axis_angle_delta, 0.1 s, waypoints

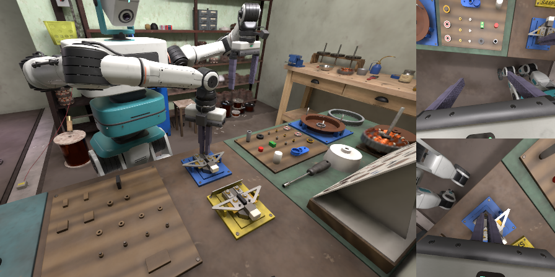R 401 110 40, 0 0 -100, 89 45 0, 9. L 315 401 219, 0 0 -100, 0 -100 0, 128. Base. Camera 832 -282 444, -62 59 -52, 68 74 2

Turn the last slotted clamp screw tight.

right position: 0.0 -0.1 0.0; rotation: -0.17 0.98 0.04 0.1; gripper: 1.5
left position: 0.1 0.0 0.0
base: -0.1 0.0 0.0
